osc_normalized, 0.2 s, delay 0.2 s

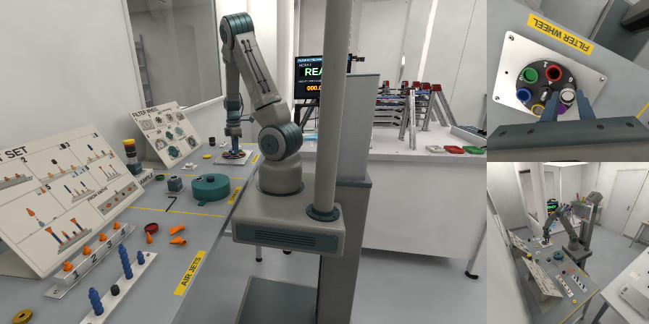R 316 -313 56, 0 0 -100, -52 86 0, 29. Base. Camera -36 757 420, 26 -90 -35, -96 -26 -5

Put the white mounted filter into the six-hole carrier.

[-0.005, -0.003, -0.071, 0.000, 0.000, 0.000, 0.55, 0.000, 0.000, 0.000]
